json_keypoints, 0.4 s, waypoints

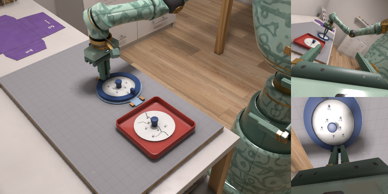R 467 -485 46, 0 -2 -100, 100 -1 0, 9. L 428 40 203, -20 -98 -7, -93 16 33, 110. Camera 1001 158 671, -57 -49 -66, -65 76 -1
{"right": {"points": [466.3, -482.9, 166.3, 452.2, -484.6, 46.3, 481.1, -485.0, 46.3]}, "left": {"points": [450.9, 157.0, 211.3, 367.1, 50.1, 224.6, 487.9, 29.1, 181.4]}}

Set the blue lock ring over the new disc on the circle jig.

{"right": {"points": [463.9, -482.9, 165.8, 453.8, -484.2, 45.8, 473.8, -485.4, 45.8]}, "left": {"points": [451.4, 156.6, 210.4, 367.6, 49.7, 223.6, 488.4, 28.7, 180.3]}}
